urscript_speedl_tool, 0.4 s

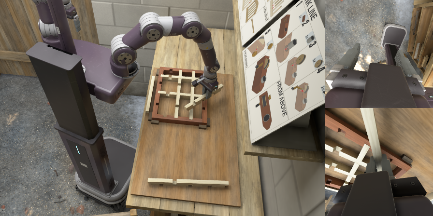R 263 1192 1047, 2 100 0, 61 -1 -80, 17. L -495 1001 1378, 0 100 1, 90 1 -44, 94. Base. Camera 1302, 2 78 62, 100 -2 0

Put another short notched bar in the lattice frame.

speedl(in_tool([-0.196, -0.061, 0.009, 0.00, -0.01, 1.22]), a=5) # right
rq_move(255) # right
speedl(in_tool([0.000, 0.000, 0.000, 0.00, 0.00, 0.00]), a=5) # left
rq_move(0) # left
set_base([0.000, 0.000, 0.000])
